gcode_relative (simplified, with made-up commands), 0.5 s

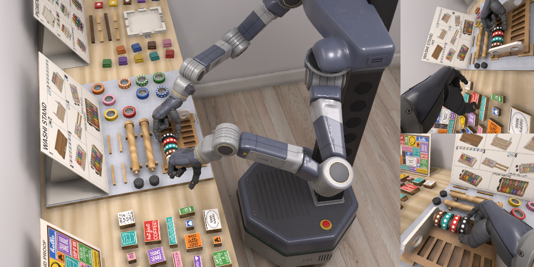R 545 111 51, -4 53 -84, 100 7 0, 26, tips 15 18 124, 15 73 125, 6 45 63, -10 43 56, -22 42 51. L 521 369 161, 22 26 -94, -75 66 0, 34, tips 15 -13 124, 15 -80 126, 6 -44 74, -10 -40 66, -21 -39 60. Base. Camera 567 1299 1476, -7 -64 -77, -99 13 -2

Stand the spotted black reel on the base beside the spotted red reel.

T1 G91 G1 X-0.3 Y0.1 Z2.4 A0.0 B0.0 C0.0 S28.5
T1 M100 (thumb) -0.1 -18.9 3.0
T1 M100 (index) -1.9 18.7 3.4
T1 M100 (ring) 0.1 -1.2 0.0
T2 G91 G1 X0.0 Y0.0 Z0.0 A0.0 B0.0 C0.0 S33.7
